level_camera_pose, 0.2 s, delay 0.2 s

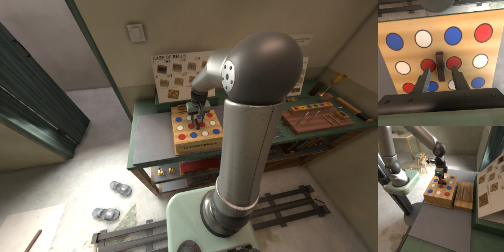R 45 526 468, 0 100 0, -98 0 -18, 44. Camera 702, 0 78 63, 100 0 0
R511631367500600500402500482044

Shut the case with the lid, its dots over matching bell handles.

R511616367500600500402500482044
